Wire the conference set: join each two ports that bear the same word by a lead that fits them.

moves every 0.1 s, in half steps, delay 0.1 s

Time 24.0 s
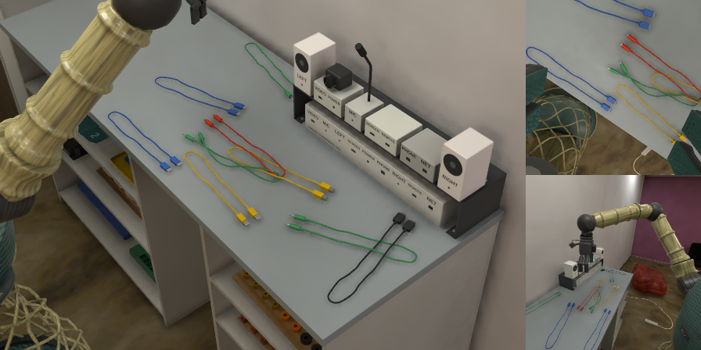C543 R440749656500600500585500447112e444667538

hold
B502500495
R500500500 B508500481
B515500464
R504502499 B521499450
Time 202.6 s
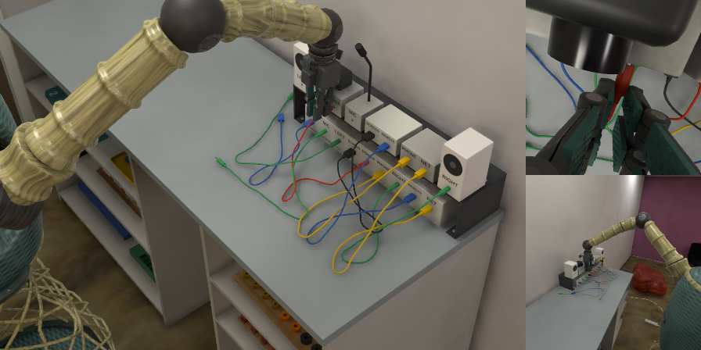C543 R522801623495600497560500420011e462683542

R516498514
R516498514
R514498512
hold
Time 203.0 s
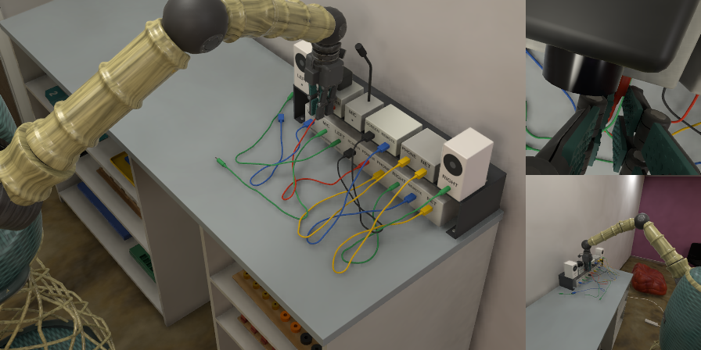C543 R524801624494600496560500420011e463684544

R507498505
R502498502
hold
hold
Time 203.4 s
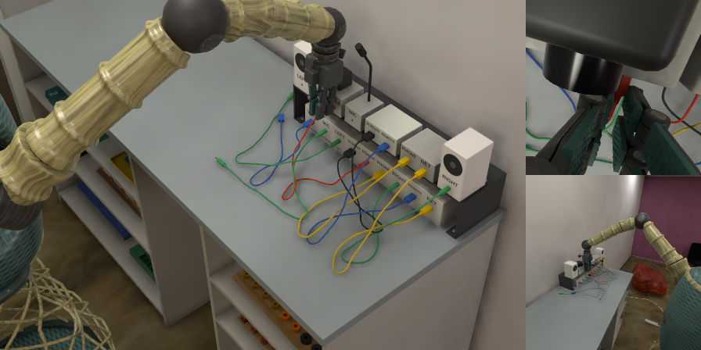C543 R524801624495600497560500420011e462684544

R501498504500500498529
hold
hold
hold
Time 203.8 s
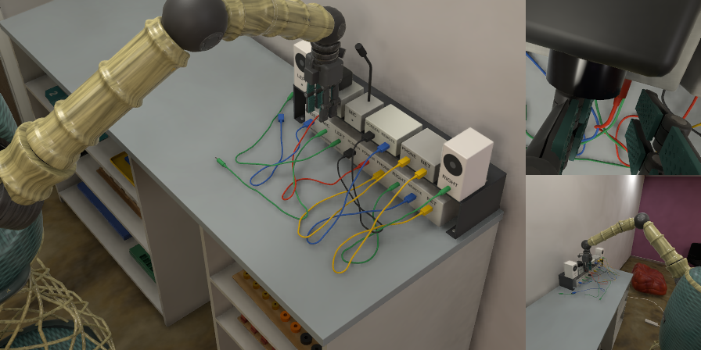C543 R524801625495600496560500420040e462684545

R500496498
R493484495
R481468493500498500500e490480477
R454460504500486498500
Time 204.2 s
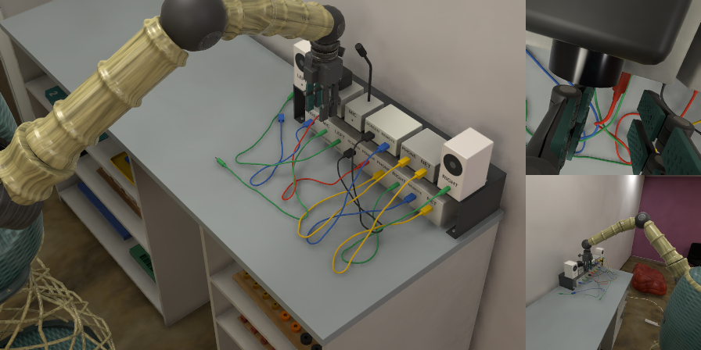C543 R523799624496600497560500420040e461683544

R429466522500472498500
R418482558501452496500
R423500588501436494500e488498538
R431524599501432494500e501516553
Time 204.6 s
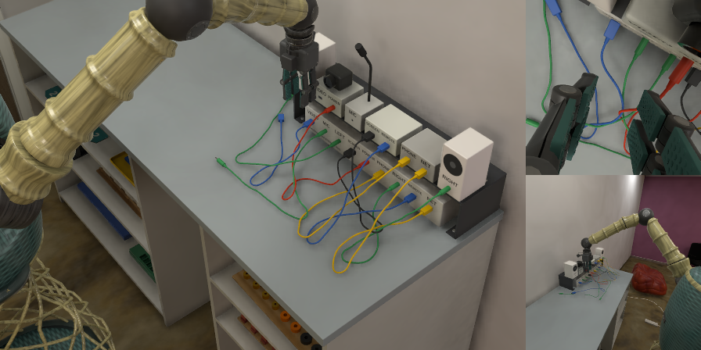C543 R509793633500600497579498439040e456676543

R440546593503436493500e507528556
R456578568503450495500e517540552
R472604541504466497500e524550547
R487612520502480500500e525552540
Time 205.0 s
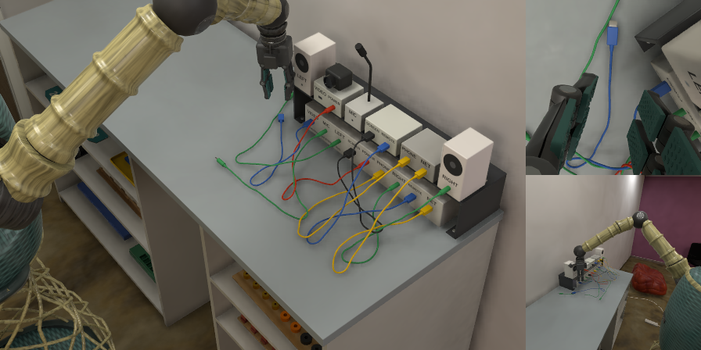C543 R497806650505600499597495477040e458682555

R497602507502492500500e524548533
R502574500502498500500
R500546498502498500500
R500522498
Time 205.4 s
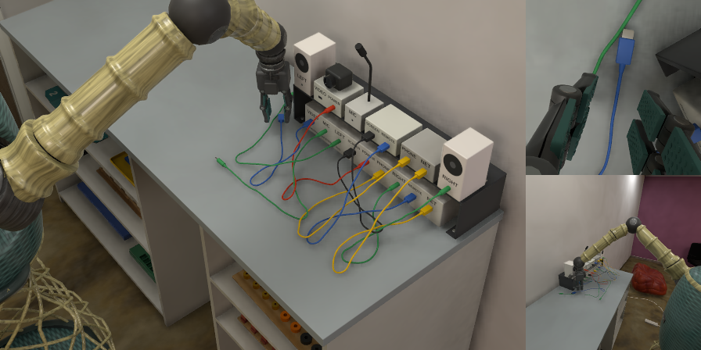C543 R497825652505600500599495484040e462692562

hold
hold
hold
hold
R504512499500500500486
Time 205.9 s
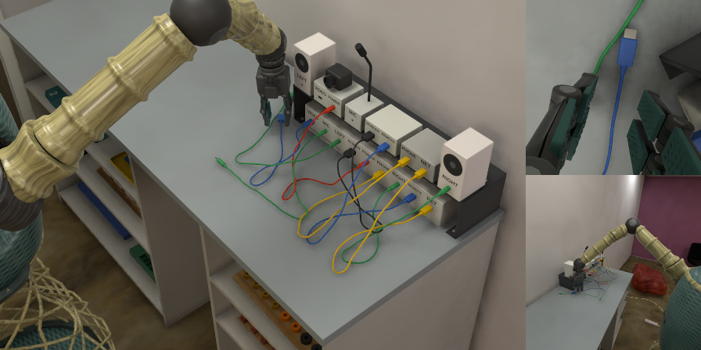C543 R497827651505600500599495484040e463693563

R510526498
R510534496
R508532497500498500500
R500522502
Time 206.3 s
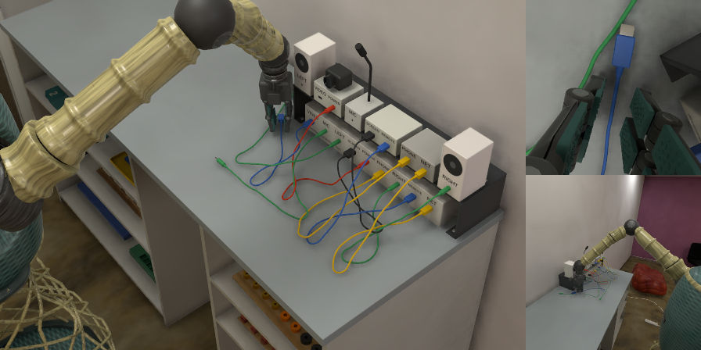C543 R498833651505600500599495485026e464696564

R493514509
R490508516
R491504520
R498502523
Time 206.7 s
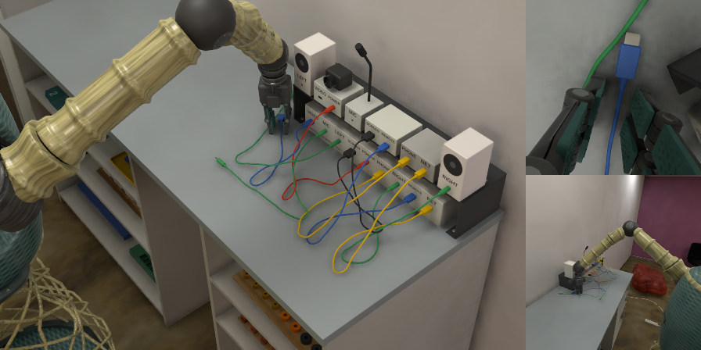C543 R497835653505600500599495485026e465698567

R501502520
R502502512
R501502506
hold
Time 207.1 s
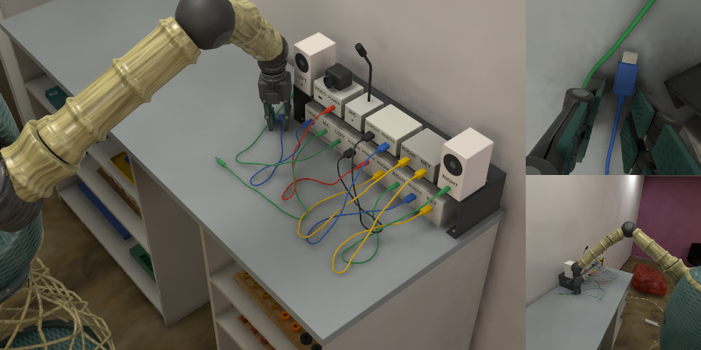C543 R497835656505600500599495485026e464700570

hold
R500502502500500500474
hold
hold
hold
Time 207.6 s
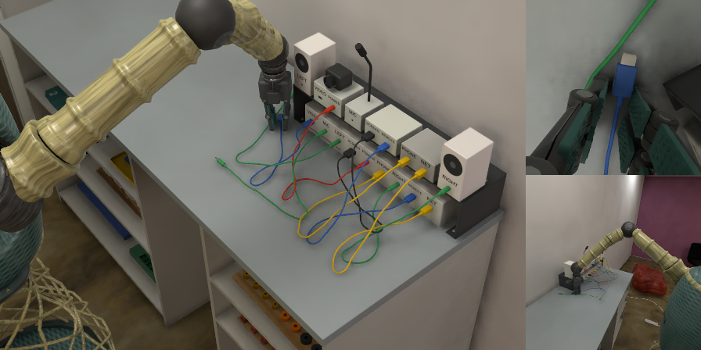C543 R498836657505600500599495485016e464700570

hold
hold
R492498491
R487498484e498488488
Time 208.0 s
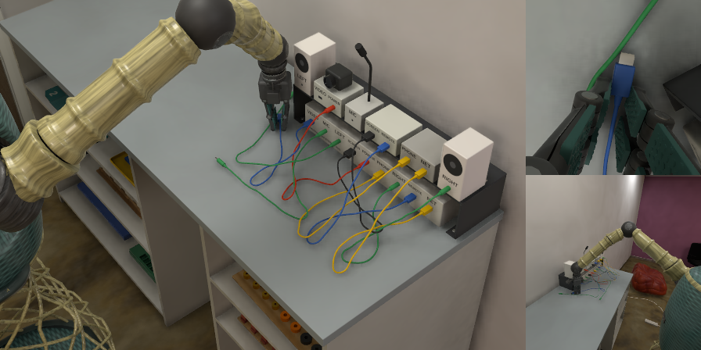C543 R497836656505600500599495485016e464700570

R487498480e500490486
R489500484e500492488
R494500491e499494494
Re500498498
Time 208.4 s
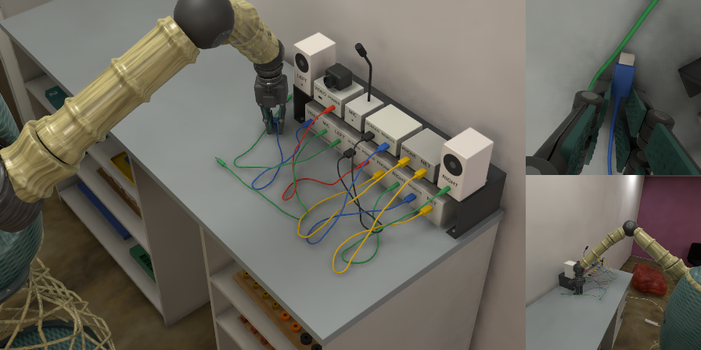C543 R495835653505600500599495485016e464698567

hold
hold
hold
R498500500500500500510
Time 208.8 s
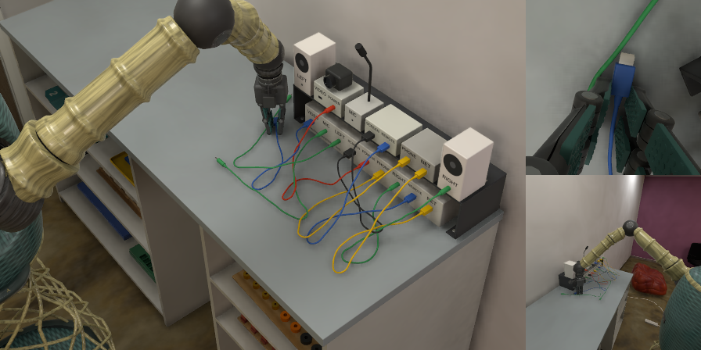C543 R495835653505600500599495485016e464697567

R498500500500500500509
hold
hold
hold
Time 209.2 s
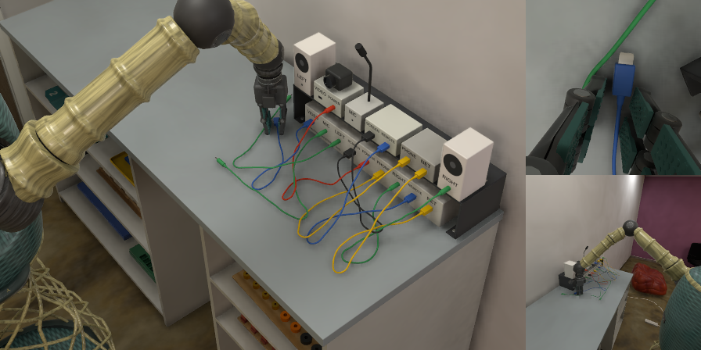C543 R495835653505600500599495485025e464697567

R502502502500494502500
R504502501501488504500
R506504501501484506500
R505504503501486506500
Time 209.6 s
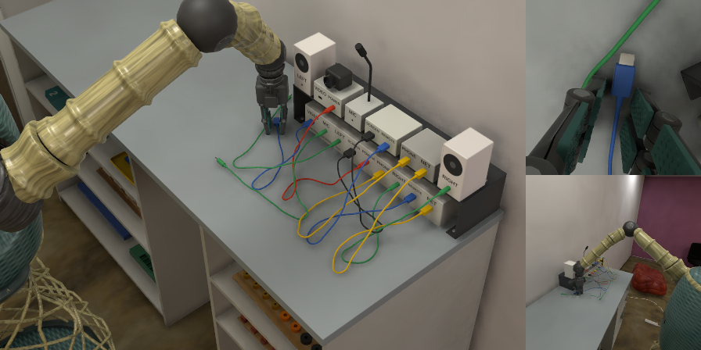C543 R495835653503600500600497491025e465699566

R504502501501492504500
R502502502
hold
hold
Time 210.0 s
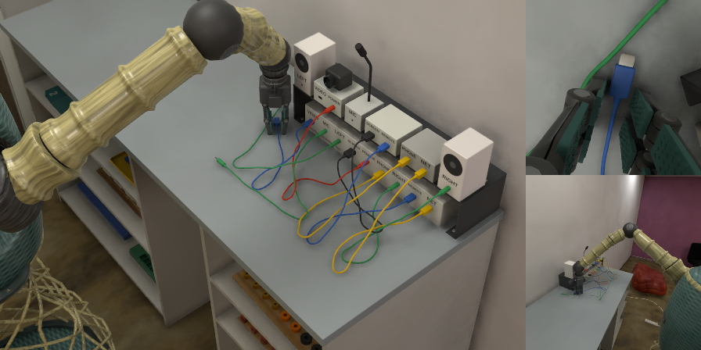C543 R496836653500600501600500496025e468702563

R498502502500500500490
R498502502500500500475
hold
hold
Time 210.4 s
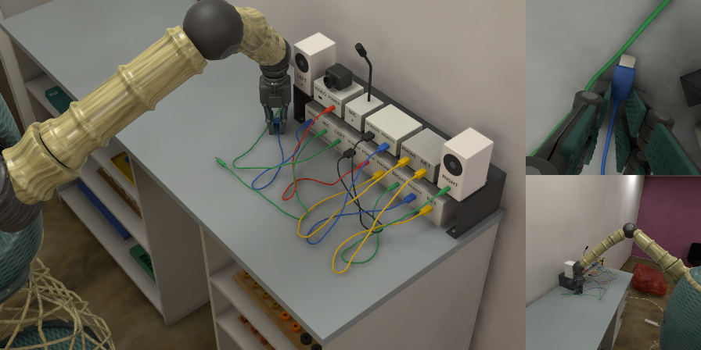C543 R496836653500600501600500496016e468702564

hold
hold
R498486500
R498468500500504500500
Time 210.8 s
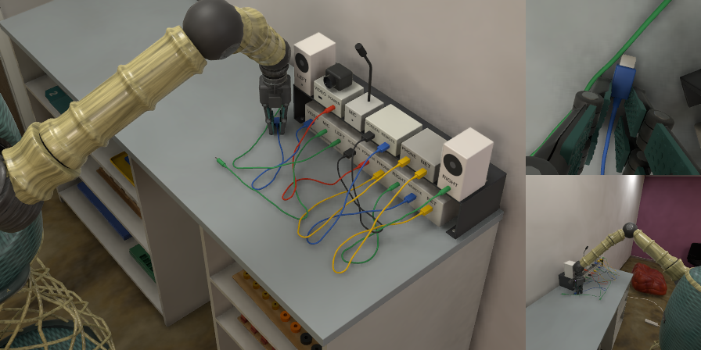C543 R496836653500600501600500496015e468702564

R493444497502518500500e485462484
R489426492502534498500e474444480
R492412477502550498500
R502408461500560500500
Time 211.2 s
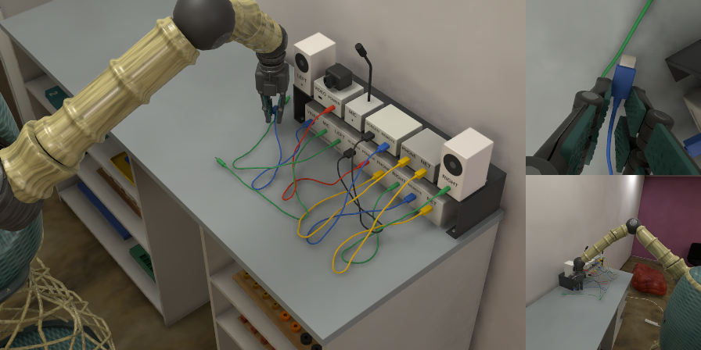C543 R494823652501600502598499478015e465694560

R517414442500560500500
R531426428500556500500
R540436424500554500500e474452441
R547448429500550498500e480464451
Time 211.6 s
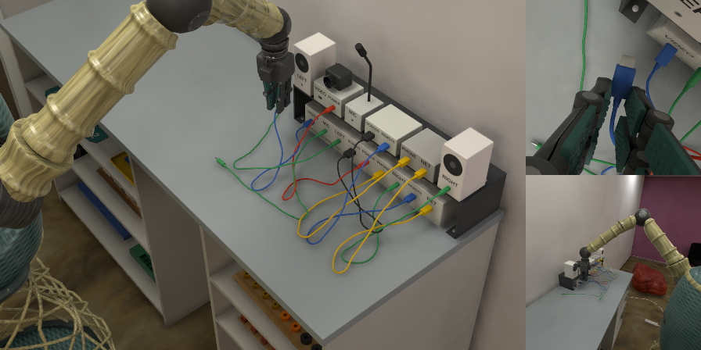C543 R499805638502600502579499439015e456678551

R555472452500544498500
R557496478500536498500
R545514501500524498500
R526518510500512500500
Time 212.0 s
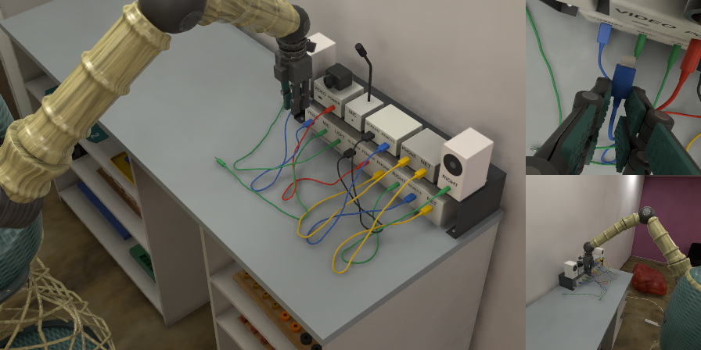C543 R510801630504600501557499418015e454674545

R509510507
hold
hold
hold
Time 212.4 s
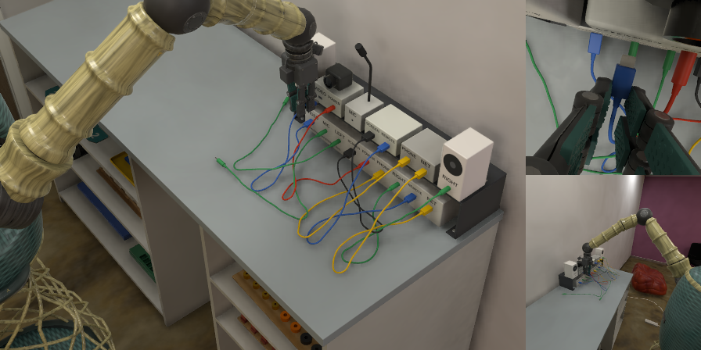C543 R512803631504600501554499416015e455676548

R501498506500498498500
R502498510
R502498512
R504500510
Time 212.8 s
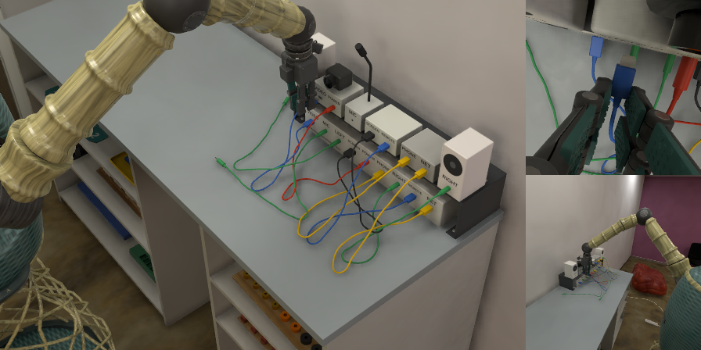C543 R513802632505600501555498416015e455676549

R503500506
R505500505
R507500507
R507500507
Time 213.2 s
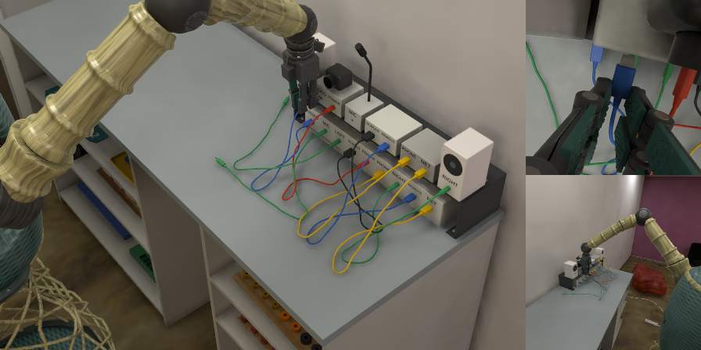C543 R514802634505600501555499416015e455677550

R505500505
hold
R502500502500500500500
hold
hold
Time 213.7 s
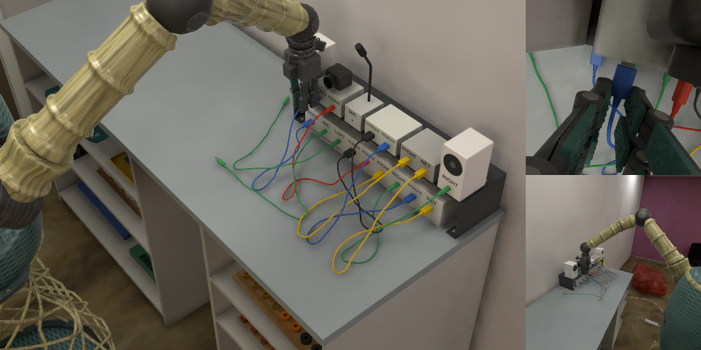C543 R515802634504600501555498417015e456678551

R507500505
R514500510
R518500513
R518500513
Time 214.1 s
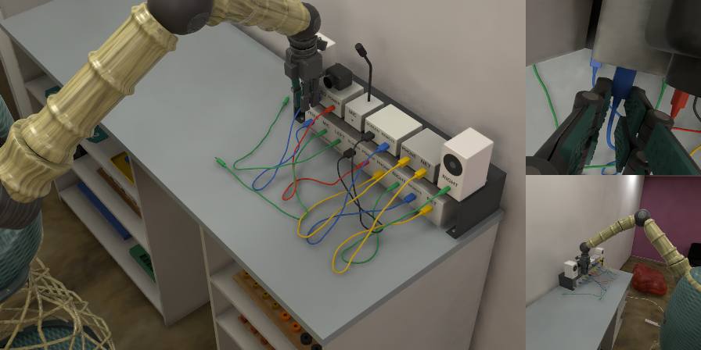C543 R516802635504600501555499417015e456679551

R516500512
R514500510
R511500506
R507500503
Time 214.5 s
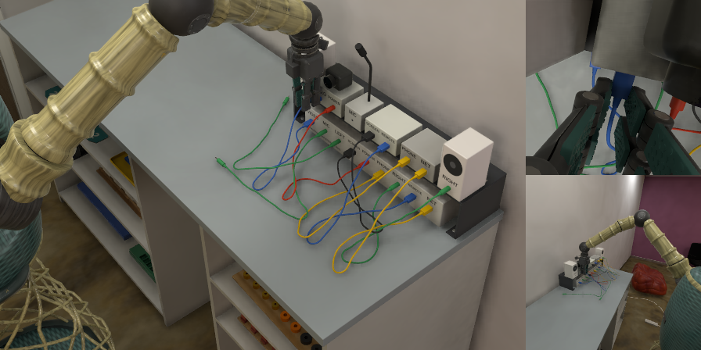C543 R516802635503600500556498417015e457680552

R505500503
hold
hold
R505500505500500498531
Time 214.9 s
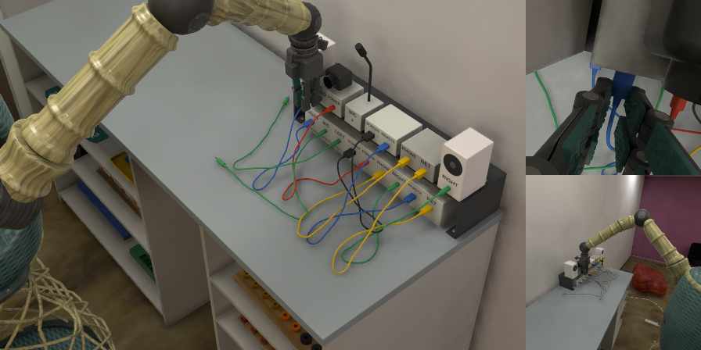C543 R516802635504600501555498417015e456679552

hold
hold
hold
R495490495
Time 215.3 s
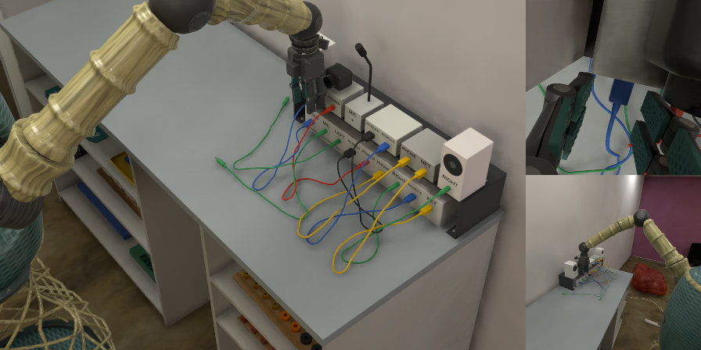C543 R517803636504600500555498417046e456679552

R489478492
R472468488500494500500
R445460485500480500500e481466459
R426466480500462500500
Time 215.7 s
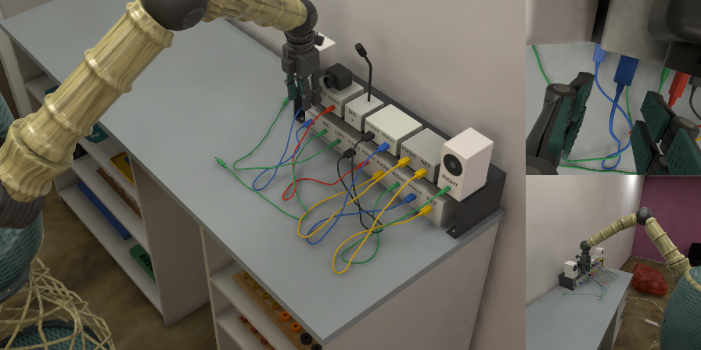C543 R512798634505600501558498419046e454676550

R420482473500444500500
R422496470500434502500
R426500468500430502500e513498429
R428502467500430502500e517504428
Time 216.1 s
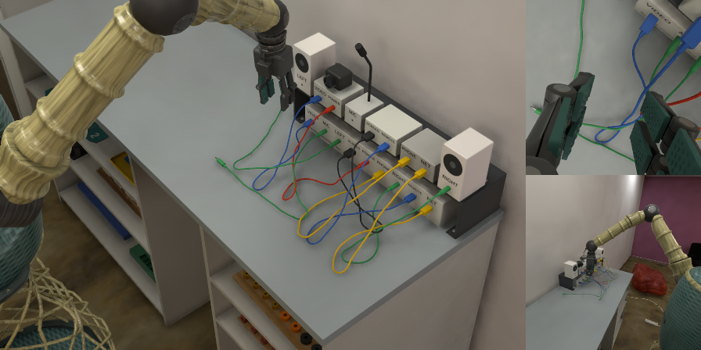C543 R495794628504600503587498450046e451670537

R430502467500430502500e515508433
R430504467498430502500e516514439
R428506469498430502500e517516442
R430520469498430502500e520522452
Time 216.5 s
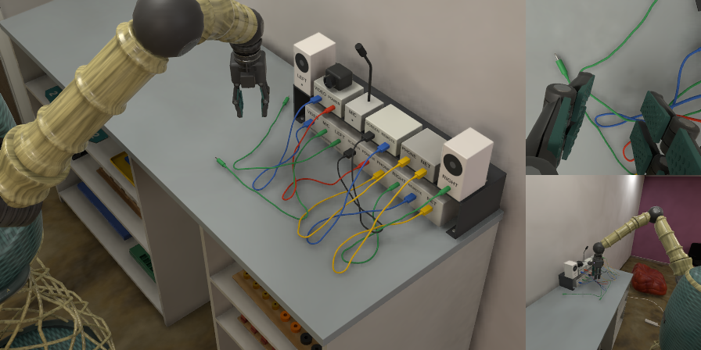C543 R479795621501600504600499502046e454671522

R432542469498432502500e527530465
R445568475500440502500e534538486
R465594483500456502500e539544514
R483604493500472500500e536544535
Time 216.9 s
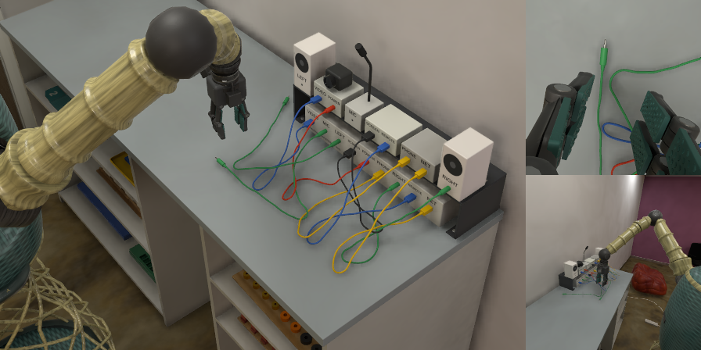C543 R467806615498600504588499547046e459676515

R494598499500484500500e531542543
R498576500500490500500
R500550498
R500526500500498500500
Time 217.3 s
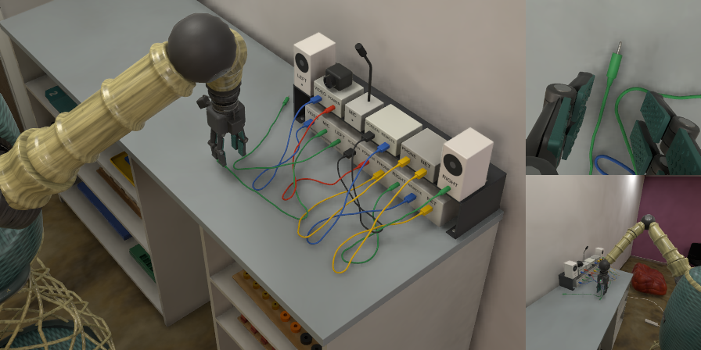C543 R465825615498600504582500558046e466685523

R498510500
hold
hold
hold
R491506506493500493472
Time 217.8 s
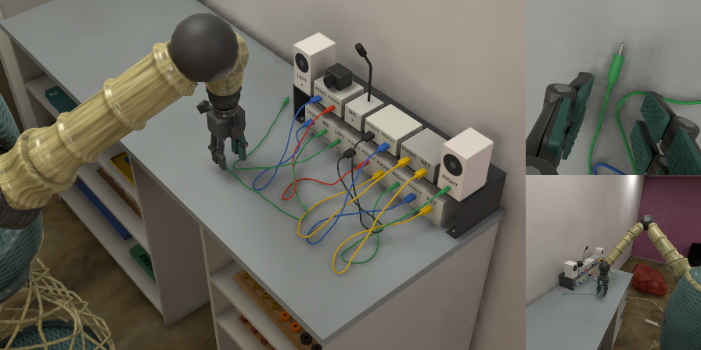C543 R465827614498600504581500558046e467686525

R484516513484498488500
R479524518479498485500
R480528515482500487500e472490600
R484524503489500492500e484498561
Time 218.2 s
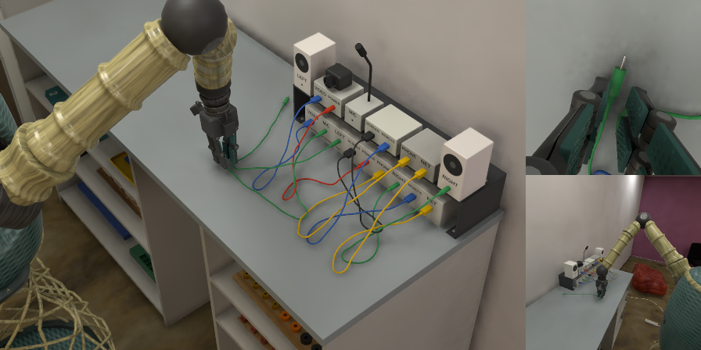C543 R462831617506600492581500559018e462683540

R489516494
R490508489502500502500
R492502489507500505500
R498502490509500507500
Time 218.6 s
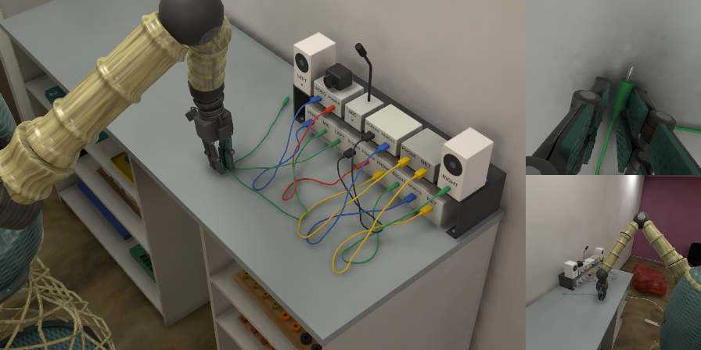C543 R459835616507599490581500559018e461683548

R505504491511500508500
R507504493511500508500
R507502491511500508500
R505502493511500508500
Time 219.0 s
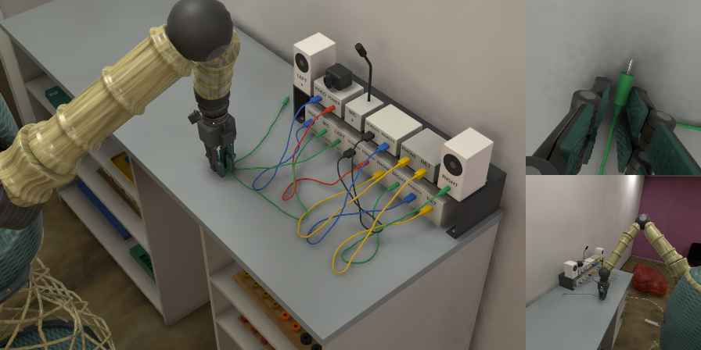C543 R460835614501600498581500559018e464685539

R505502493509500507500
R503502495505500505500
hold
hold
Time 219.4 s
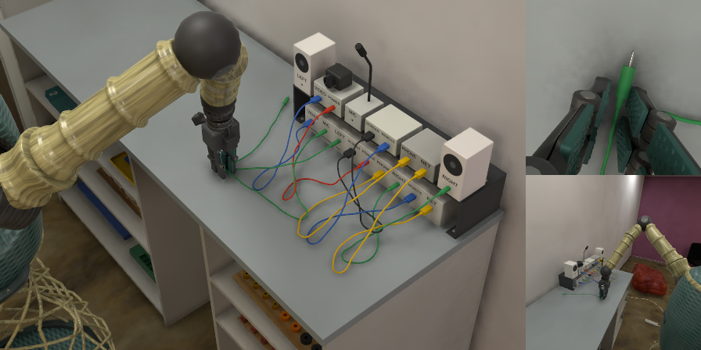C543 R461835613497600504581500559018e468688530

R500502500500500498491
R500502500500500500491
R500502500500500500485
hold
